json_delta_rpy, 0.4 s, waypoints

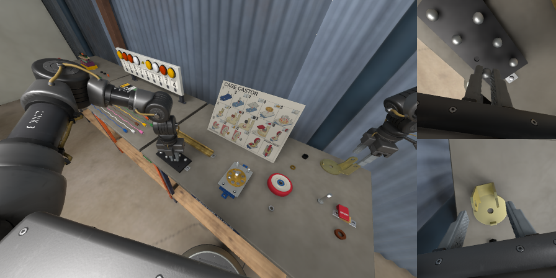R 635 -533 109, 0 0 -100, -99 15 0, 60. L 477 268 54, 0 0 -100, 20 -98 0, 15. Base. Camera 128 20 597, 68 16 -72, 23 -97 0

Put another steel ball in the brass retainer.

{"right": {"position": {"x": 0.1, "y": -1.1, "z": -0.7}, "rotation": {"roll": 0.1, "pitch": 0.0, "yaw": 0.0}}, "left": {"position": {"x": -24.2, "y": -153.6, "z": 55.3}, "rotation": {"roll": 0.3, "pitch": 0.4, "yaw": 4.5}, "grip": 0.10}}
